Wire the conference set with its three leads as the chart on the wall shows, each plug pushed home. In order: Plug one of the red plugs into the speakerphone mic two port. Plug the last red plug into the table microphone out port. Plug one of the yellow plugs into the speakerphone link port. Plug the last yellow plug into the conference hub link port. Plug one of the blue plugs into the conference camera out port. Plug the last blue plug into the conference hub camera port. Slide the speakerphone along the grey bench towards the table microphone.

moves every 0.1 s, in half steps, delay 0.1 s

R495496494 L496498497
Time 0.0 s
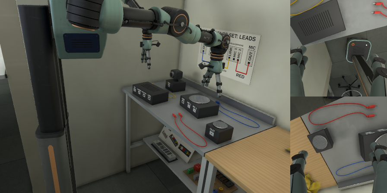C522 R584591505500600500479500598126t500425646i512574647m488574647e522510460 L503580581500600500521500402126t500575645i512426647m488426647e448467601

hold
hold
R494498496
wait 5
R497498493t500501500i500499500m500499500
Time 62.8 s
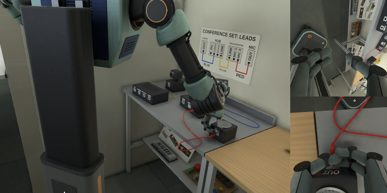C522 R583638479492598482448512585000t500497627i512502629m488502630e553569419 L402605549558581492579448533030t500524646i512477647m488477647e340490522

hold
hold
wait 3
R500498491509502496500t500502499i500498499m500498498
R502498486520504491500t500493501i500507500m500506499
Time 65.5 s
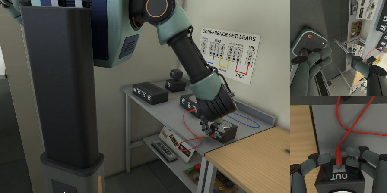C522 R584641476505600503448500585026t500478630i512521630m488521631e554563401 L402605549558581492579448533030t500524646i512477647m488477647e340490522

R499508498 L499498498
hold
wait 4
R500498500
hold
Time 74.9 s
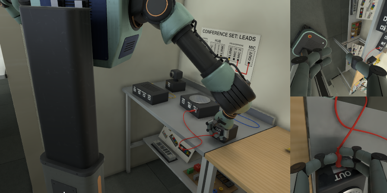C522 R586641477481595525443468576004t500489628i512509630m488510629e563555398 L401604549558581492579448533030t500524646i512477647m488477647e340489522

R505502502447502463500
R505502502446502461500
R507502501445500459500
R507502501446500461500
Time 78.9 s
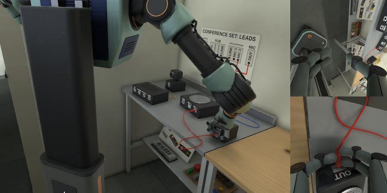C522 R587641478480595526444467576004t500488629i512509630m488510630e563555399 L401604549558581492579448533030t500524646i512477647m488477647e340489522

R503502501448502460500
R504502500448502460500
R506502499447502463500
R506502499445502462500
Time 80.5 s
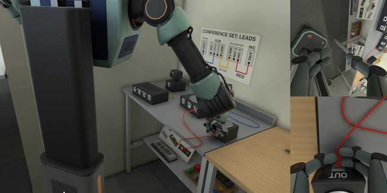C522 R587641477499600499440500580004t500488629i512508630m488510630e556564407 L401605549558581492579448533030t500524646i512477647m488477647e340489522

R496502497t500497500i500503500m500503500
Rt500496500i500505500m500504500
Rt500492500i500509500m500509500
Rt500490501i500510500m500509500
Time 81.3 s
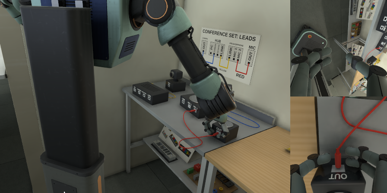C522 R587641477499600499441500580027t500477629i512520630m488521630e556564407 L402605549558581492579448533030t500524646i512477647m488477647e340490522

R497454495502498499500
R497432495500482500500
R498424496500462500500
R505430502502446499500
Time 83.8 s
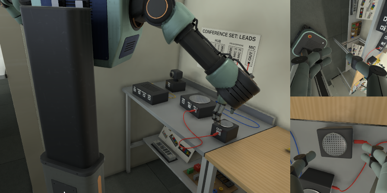C522 R599619485515598511420519442120t500431641i512568643m488568644e568552402 L402605549557581492579448533030t500524646i512477647m488477647e340490522

Rt500480489m500520489
Rt500492494i500509494m500508494
Rm500505496
R499500498t500503503i500495502m500495502
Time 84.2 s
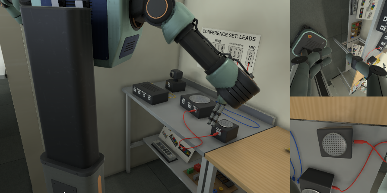C522 R599619485515598511420519442126t500400627i512601630m488600630e568552402 L402605549557581492579448533030t500524646i512477647m488477647e340490522

R497506499i500489506m500494503
R498516501502500499500t500505504i500495503m500494503
R497526504t500505504i500496502m500496502
R496530506501502497500t500505504i500497502
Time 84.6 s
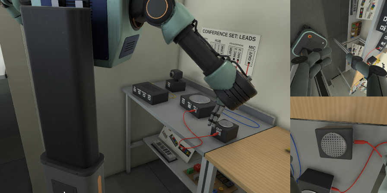C522 R598621485515598511420519443126t500403630i512594634m488593634e567553403 L402605549557581492579448533030t500524646i512477647m488477647e340490522

R496532506i500497502
R496532506502500499500t500503502i500497502m500495503
R497526504502500499500t500501501i500499500m500500501
R499516503t500504503i500495503m500497503
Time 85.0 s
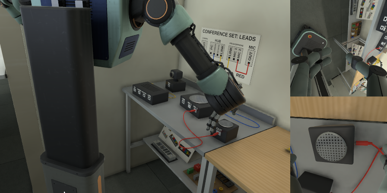C522 R598628487516598512420520443126t500408634i512591636m488589636e561559406 L402605549557581492579448533030t500524646i512477647m488477647e340490522

R500506500t500509506i500492505m500493504
Rt500499500i500501499m500501499
hold
Ri500505497
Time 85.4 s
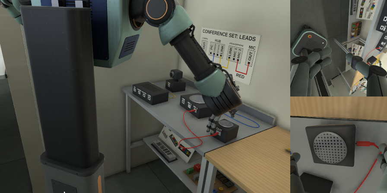C522 R598630487517598512420520443126t500411637i512587638m488587638e560561407 L402605549557581492579448533030t500524646i512477647m488477647e340490522

hold
R496504497
R494512496
R494516496
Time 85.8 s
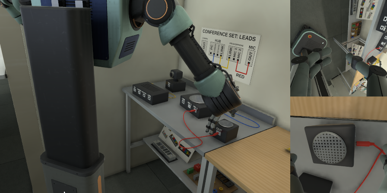C522 R597631487517598512420520443126t500408635i512591636m488591636e559561407 L402605549557581492579448533030t500524646i512477647m488477647e340490522

R496514497
R499512498502500499500
R501510497
R504508494
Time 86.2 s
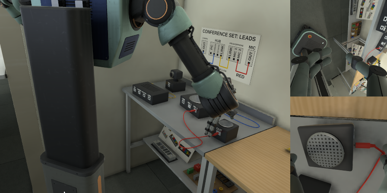C522 R597634487517598512420521443126t500408635i512591636m488591636e557563407 L402605549558581492579448533030t500524646i512477647m488477647e340490522

R505504491
R506502489
R506500489
hold
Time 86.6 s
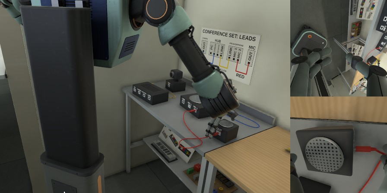C522 R598635486517598513420521444126t500408635i512591636m488591635e558563406 L402605549558581492579448533030t500524646i512477647m488477647e340490522

hold
hold
R504498498t500511507i500492506m500491506
R505498497t500513509i500488509m500488509
R506498499i500488508m500488508
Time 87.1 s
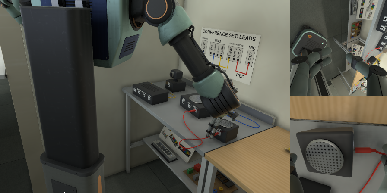C522 R598635485517598512420521444126t500410636i512589637m488590636e558562406 L402605549558581492579448533030t500524646i512477647m488477647e340490522

R504498500t500505503i500493504m500494504
Rt500501500
Rt500506502i500493503m500493503
Rt500514505i500487505m500487505
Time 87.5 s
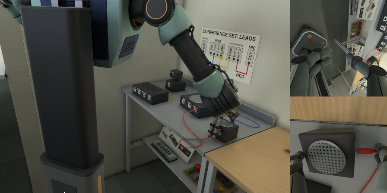C522 R599635485517598512420521444126t500420643i512580643m488583642e558562406 L401605549558581492579448533030t500524646i512477647m488477647e340490522

Rt500523507i500480507m500480507
Rt500524507i500480506m500481506
Rt500495499i500507498m500505499
R496502495t500493497i500513495m500507498
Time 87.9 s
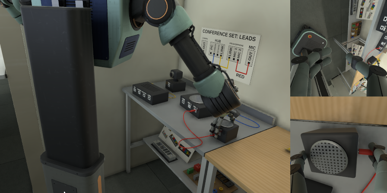C522 R600635486517598513420522443126t500427645i512567648m488572646e559562406 L402605549557581492579448533030t500524646i512477647m488477647e340490522

Rt500493497i500515494m500507498
Ri500511495
Rt500504502i500498501m500500501
Rt500508503i500493503m500494502
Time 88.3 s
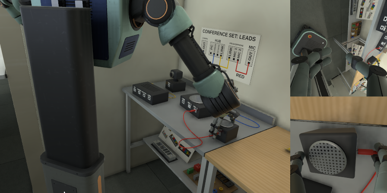C522 R599635485517598513420521443126t500419643i512581643m488578645e558562406 L402605549558581492579448533030t500524646i512477647m488477647e340490522

R502498499i500491503
R502498499t500501501i500494502m500495501
R502498499t500498500m500499500
Rt500503501i500494502m500496501
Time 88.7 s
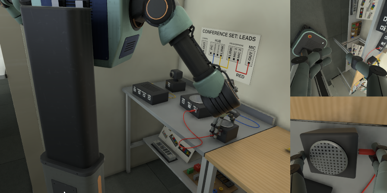C522 R600635486517598512420521443126t500424644i512574646m488573647e559562407 L402605549557581492579448533030t500524646i512477647m488477647e340490522

Rt500514504i500487504m500489503
Rt500523506i500480505m500481505
Rt500521506i500480506
Rt500501500i500504499m500506498
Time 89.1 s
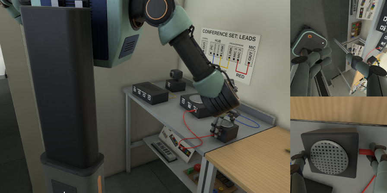C522 R600635486517598513420521443122t500427646i512567648m488566648e559562407 L402605549558581492579448533030t500524646i512477647m488477647e340490522

Rt500498499i500511497m500513496
Ri500513495m500515495
Rt500499499i500510495m500512495
Rt500501500i500508496
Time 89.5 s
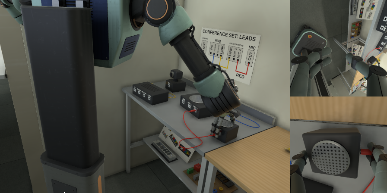C522 R600635486517598513420522443125t500427645i512569648m488569648e559562407 L402605549557581492579448533030t500524646i512477647m488477647e340490522

Rm500506497
hold
Rt500503501i500501500m500500501
Ri500499501m500498501
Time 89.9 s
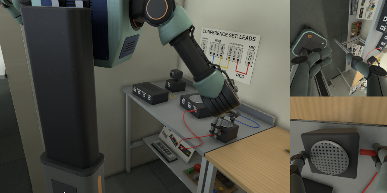C522 R600635486517598513420521443126t500426644i512576644m488577644e559562407 L402605549557581492579448533030t500524646i512477647m488477647e340490522

Ri500495501m500505498
Ri500495502m500495502
Rt500506503i500493503m500499501
Rt500515505i500487505m500492504
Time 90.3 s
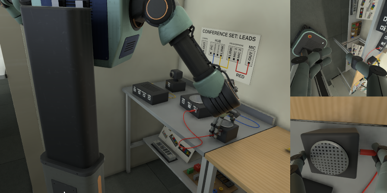C522 R600635486517598512420521443126t500426644i512574645m488578644e559562407 L402605549557581492579448533030t500524646i512477647m488477647e340490522

Rt500526506i500480506m500485505
Rt500531505i500477505m500480506
hold
Rt500529502i500484501m500484504
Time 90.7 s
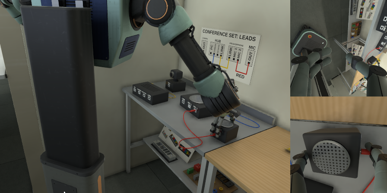C522 R601635486517598513420522443116t500433647i512560650m488570647e559562407 L402605549557581492579448533030t500524646i512477647m488477647e340490522

Rt500526501i500488500m500489503
Ri500486500
Rt500522501m500493502
Rt500518501i500489500m500495501
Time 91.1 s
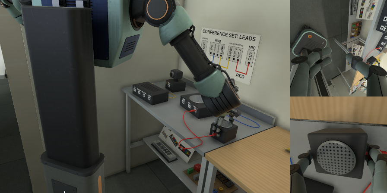C522 R601635487517598513420522443101t500441648i512557650m488560650e559562407 L402605549557581492579448533030t500524646i512477647m488477647e340490522

Rt500513501i500493500m500499500
Rt500507501i500497500m500504499
Rt500503501i500501500m500507498
Rt500500501i500503499m500509497
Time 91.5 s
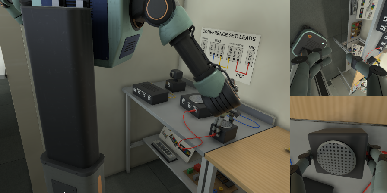C522 R601635486517598513420522443103t500440647i512558649m488562650e559562407 L402605549557581492579448533030t500524646i512477647m488477647e340490522

Rt500498500i500504499m500511497
Rt500498500i500505499m500512497
Rt500496499i500507498m500509497
Rt500498498i500508497m500498497
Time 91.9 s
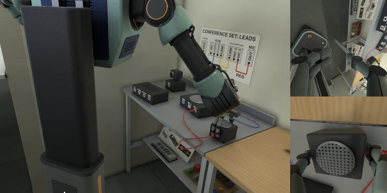C522 R600635486517598513420522443112t500436647i512559649m488569648e559562407 L402605549557581492579448533030t500524646i512477647m488477647e340490522

Ri500508497
Rt500500499i500509497m500493498
Ri500510497m500493499
Ri500510497m500493500
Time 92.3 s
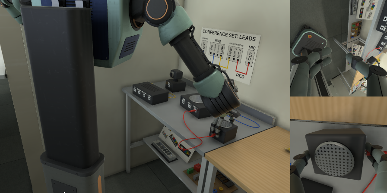C522 R600635486517598513420521443114t500434645i512560648m488568645e559562407 L402605549557581492579448533030t500524646i512477647m488477647e340490522

Ri500509498m500494501
Rt500500501
Ri500502499
Rt500501501i500499500m500500501
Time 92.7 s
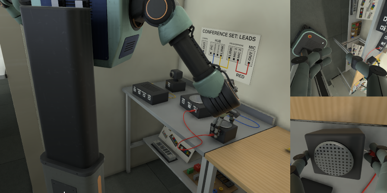C522 R600635486517598512420521444116t500433645i512571645m488561645e559562407 L402605549558581492579448533030t500524646i512477647m488477647e340490522

Rt500501500i500497500m500502501
Ri500496501m500503501
Ri500495502m500504501
Ri500495502m500504500
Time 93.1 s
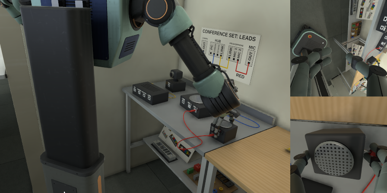C522 R600635486517598513420521444115t500434646i512570645m488561647e559562407 L402605549557581492579448533030t500524646i512477647m488477647e340490522

Ri500494502m500504499
Rt500497500i500497502m500507499
R499500498t500488499i500505501m500515498
R499502498i500508500m500518496
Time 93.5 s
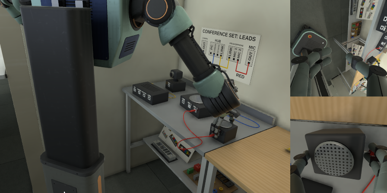C522 R600635486517598512420521444116t500433645i512569646m488563648e559562407 L402605549557581492579448533030t500524646i512477647m488477647e340490522

R498504496t500493498i500507499m500518494
R496504497t500498499m500514494
Rm500511495
Ri500496502
